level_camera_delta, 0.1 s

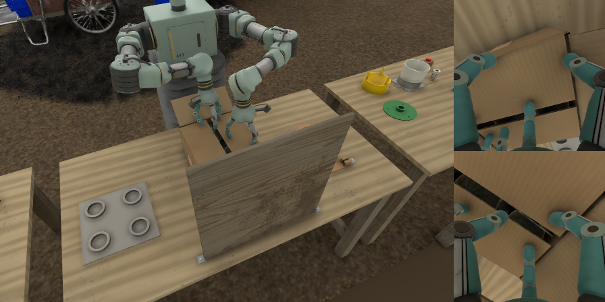R -81 770 884, 10 97 -23, -40 25 88, 63, tips 0 -41 147, 33 21 146, -34 20 146. L 54 769 805, 6 100 -1, 56 -4 -83, 100, tips 0 58 147, 50 -29 147, -51 -29 146. Base. Camera 921, -2 73 68, 100 2 0

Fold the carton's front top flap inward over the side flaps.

R500501500500500500505t500500500i503501500m496502501 L505484491497502503500t500500500i500500500m500500500 B500500500
